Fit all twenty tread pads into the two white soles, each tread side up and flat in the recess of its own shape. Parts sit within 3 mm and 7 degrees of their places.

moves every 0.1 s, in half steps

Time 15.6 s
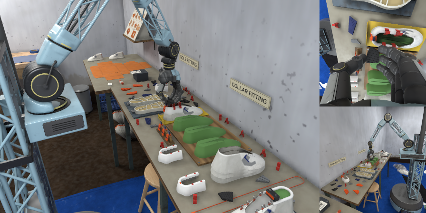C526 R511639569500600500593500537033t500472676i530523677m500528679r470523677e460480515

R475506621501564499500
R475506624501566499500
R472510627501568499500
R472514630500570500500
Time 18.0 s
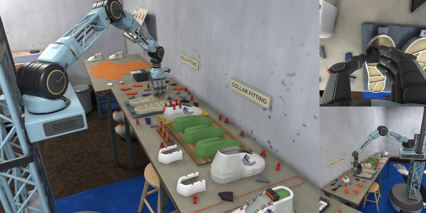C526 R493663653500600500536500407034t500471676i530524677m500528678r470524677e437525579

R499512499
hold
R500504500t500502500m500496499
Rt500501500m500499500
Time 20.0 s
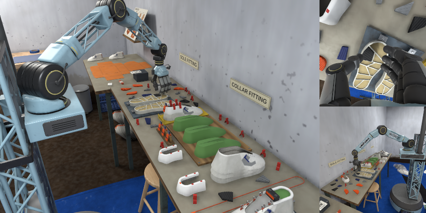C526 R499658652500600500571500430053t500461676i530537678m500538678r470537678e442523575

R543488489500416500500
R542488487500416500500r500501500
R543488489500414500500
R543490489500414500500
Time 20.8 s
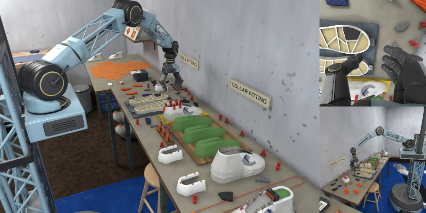C526 R518654647500600500589500545055t500460676i530538678m500538678r470538678e462526563

R542492487500414500500
R543492489500414500500
R545494487500416500500
R543494489500416500500
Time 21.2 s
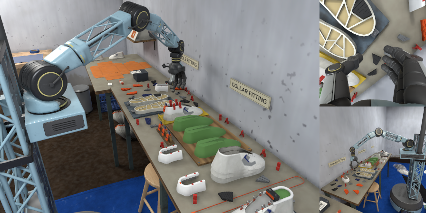C526 R527652644500600500547500588055t500460676i530538678m500538678r470538678e471529558

R542494487500414500500
R543494489501414501500
R543496489501414501500
R543498489500420500500
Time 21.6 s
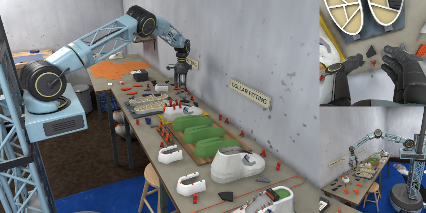C526 R536651642500600500486500599055t500460676i530538678m500538678r470538678e478534553

R536498490500428500500
R527498495500444500500
R520498494500462500500
R510500498501480499500
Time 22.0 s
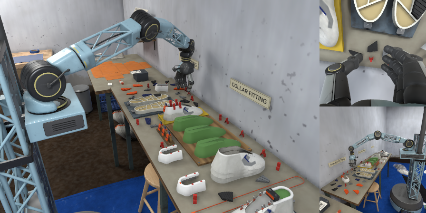C526 R541651640500600500452500588055t500460676i530538678m500538678r470538678e482539550

R501504499
hold
hold
hold
R499514501e507514501
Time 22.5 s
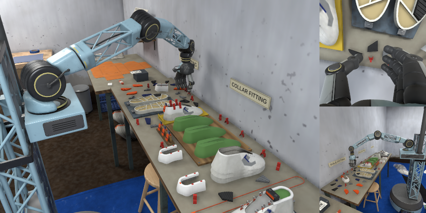C526 R541651640500600500451500587055t500460676i530538678m500538678r470538678e483539550

R499530501
R500554500
R501564499
R499558499
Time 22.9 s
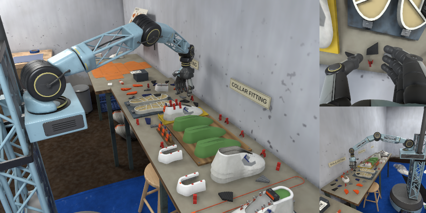C526 R541661640500600500451500587055t500460676i530538678m500538678r470538678e484545551

R500542500
R500520500
R500510500
R500502500
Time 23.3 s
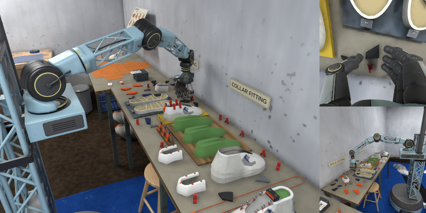C526 R541667640500600500451500587055t500460676i530538678m500538678r470538678e484549552

hold
hold
hold
R500500500
R500504500
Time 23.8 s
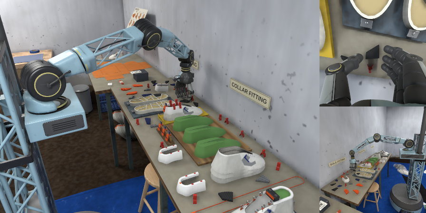C526 R541667640500600500451500587055t500460676i530538678m500538678r470538678e484549552

R500506500
R501508499
R501510499
R500510500
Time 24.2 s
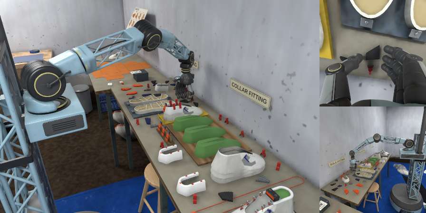C526 R541669640500600500451500587055t500460676i530538678m500538678r470538678e485550552

R500510500
R500510500
R499512499
R499512499
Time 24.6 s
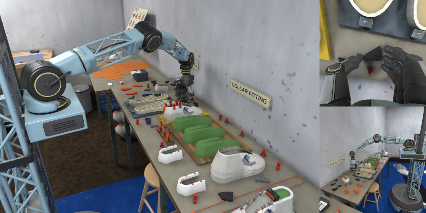C526 R541671640500600500451500587055t500460676i530538678m500538678r470538678e485552552

R499510499
R500510500
R500510500
R500500500
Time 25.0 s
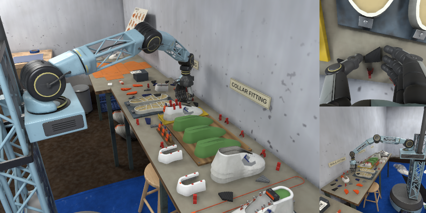C526 R541673640500600500451500587055t500460676i530538678m500538678r470538678e485553553

hold
hold
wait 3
Rt500501500i500499500m500499500r500499500
Rt500505500i500495500m500495500r500496500
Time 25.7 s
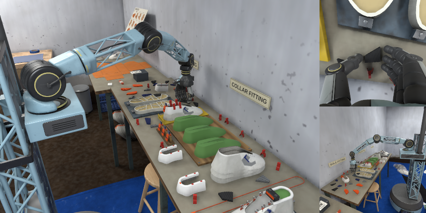C526 R541673640500600500451500587055t500460676i530538678m500538678r470538678e485553553

Rt500508500i500492500m500492500r500492500
Rt500505500i500495500m500494500r500490500
Rt500505500i500495500m500495500r500495500
Rt500505500i500495500m500495500r500496500
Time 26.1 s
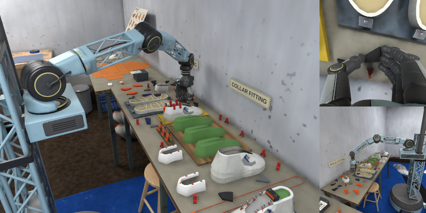C526 R541673640500600500451500587043t500466676i530530678m500532678r470529678e485553553

Rt500503499i500499500m500498500r500501500
R500500500t500506498i500499499m500497499r500499499
hold
Rt500506499i500497500m500495499r500498500
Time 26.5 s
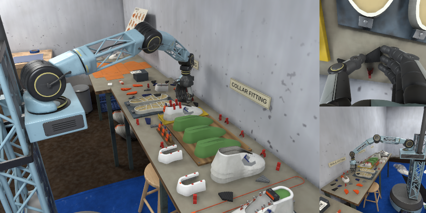C526 R541673640500600500451500587041t500468675i530529678m500532678r470528677e485553553

Ri500497500m500494499
hold
Rr500499500
R499498499t500506499m500494499
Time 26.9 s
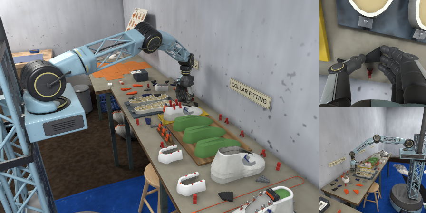C526 R541673640500600500451500587040t500468676i530529678m500531678r470527678e485553553

R494484500500498500500
R486466501500492500500
R459450503500474500500
R428444504500454500500
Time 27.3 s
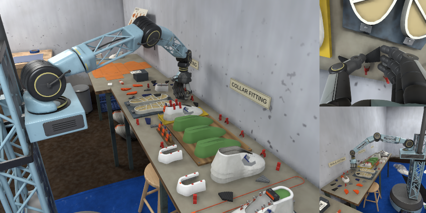C526 R535665641500600500440500580040t500468676i530529678m500532679r470527678e484546551

R401448506500436500500
R387460507499426501500
R381474507499422501500
R377482509499422501500
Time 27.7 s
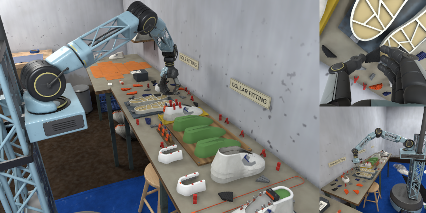C526 R512658642500600500408500539040t500468676i530529678m500532679r470527678e480530549

R376490507499420501500
R376498507499420501500
R383506508501424501500e489484503
R390512510501430501500e492496506
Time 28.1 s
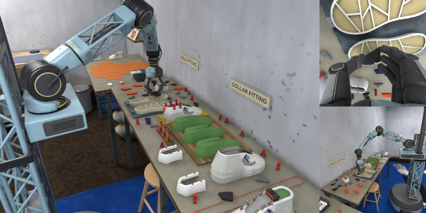C526 R487658644501600500401501483040t500468676i530529678m500532679r470527678e476523549

R417516504499446501500
R445518503499464501500
R473514502
R492508500501494501500
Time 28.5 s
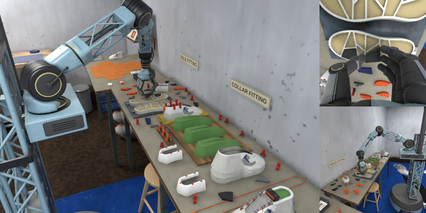C526 R476661645500600500408500462040t500468676i530529678m500532679r470527678e474524551

hold
R501502499
R501500499499502501500
hold
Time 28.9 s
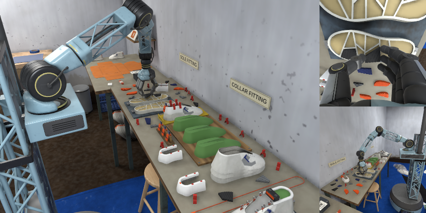C526 R477661645500600500408500462040t500468676i530529678m500532679r470527678e475525551

hold
R501506501
R501514501
R501516501
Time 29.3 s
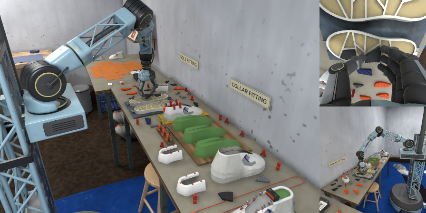C526 R477663645499600500408499462040t500468676i530529678m500532679r470527678e475526552

R501510501
R501508499
R501508499t500504499m500495499
R499506499t500501500i500499500m500498500
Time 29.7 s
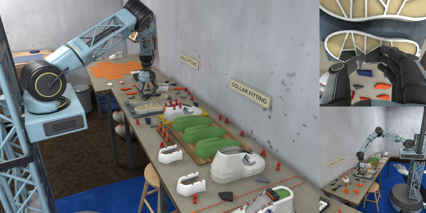C526 R477665645500600500408499462040t500468676i530529678m500532679r470527678e475527552

Rt500499500i500501500m500501500
Rr500501500
Rt500499500i500501500m500501500r500502500
Rt500499500i500502500m500501500
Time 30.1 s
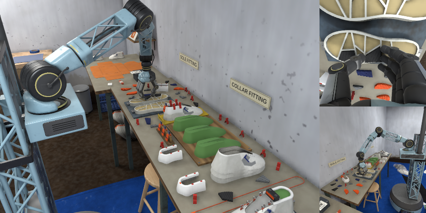C526 R477665645500600500408499462043t500467676i530530678m500533679r470528678e475528552

Rt500497500i500503500m500503500r500504500
Rt500494500i500506500m500505500r500507500
Rt500495500m500504500
Rm500501500r500505501
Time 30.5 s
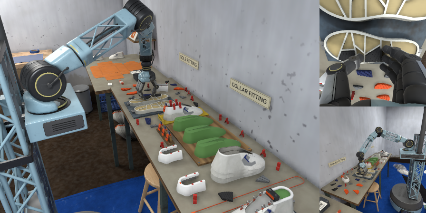C526 R477665645500600500408499462052t500462676i530535678m500537679r470534678e475528552

hold
Rm500499499r500502500
R501498499
R501492499
R499482501501502499500
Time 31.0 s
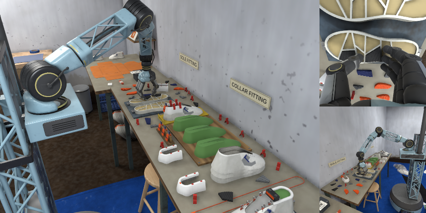C526 R477664645500600500408500462052t500461676i530536678m500536678r470536678e475527552

R493472507501510499500
R485468519500520500500t500503500i500498500m500499500r500498500
R472474536499540501500t500503499i500499500r500499500
R459484550500560500500t500506499i500497500m500498500r500498500
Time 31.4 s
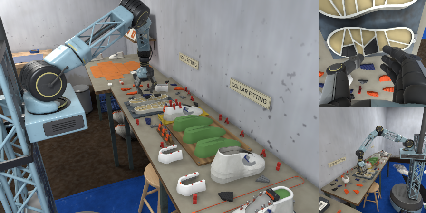C526 R474659649500600500403500477050t500463676i530535678m500536678r470536678e471524554

R448494561499572499500t500501500i500499500m500501500r500501500
R446502564499578499500t500503500i500498500m500499500r500498500
R446512567500580500500t500499500i500500499m500499500
R446516567501580499500i500500499
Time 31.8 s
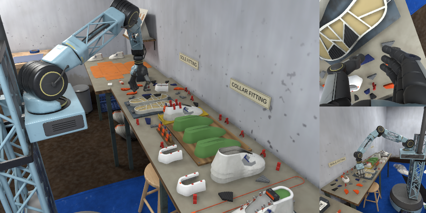C526 R462660664500600500407500538046t500465676i530533678m500535678r470534678e459526567

R444518568501580499500i500501500
R443520567500578500500
R448524561500574500500e445542550
R455522554501568499500
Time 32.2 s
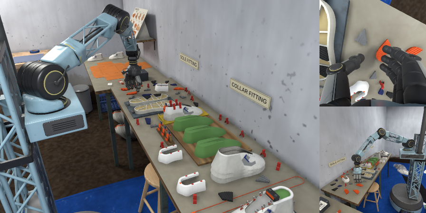C526 R452664676500600499436500577047t500464676i530534678m500534678r470534678e445534579

R465516541501552499500
R476512529501534499500
R489508515501516501500
R499506504501506501500
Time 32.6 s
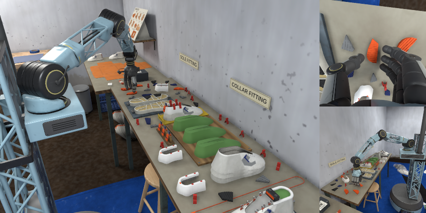C526 R446667683500600500460500592047t500464676i530534678m500534678r470534678e439539584

R501502499
hold
hold
hold
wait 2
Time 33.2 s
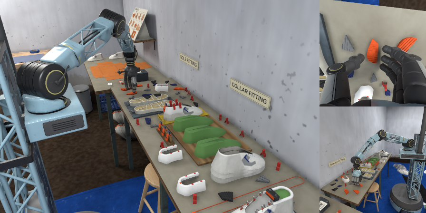C526 R446667683499600500460500592047t500464676i530534678m500534678r470534678e439539584

R500512497
R500524497
R500528497
R500520500
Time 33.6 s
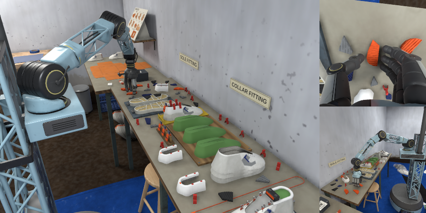C526 R446672683499600500460500592047t500464676i530534678m500534678r470534678e439541584

R500512500
R500508500
hold
R500504497
Rt500501500i500498500m500499500r500499500
Rt500505500i500495500m500495500r500495500
